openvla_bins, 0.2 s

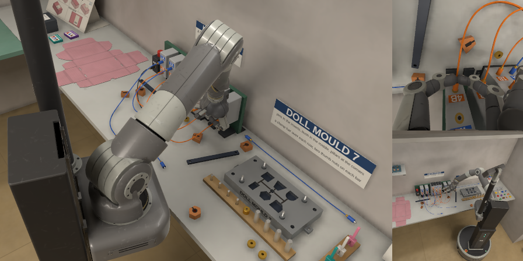R 74 -32 1578, 1 53 85, -63 -65 42, 0, tips 0 -13 159, 30 126 156, 0 8 161, -30 126 156. Base. Camera 1107, 6 -75 -66

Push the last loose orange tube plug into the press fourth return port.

131 126 129 128 128 128 0 128 128 128 128 128 128 128 128 128 128 128 128 128 128 128
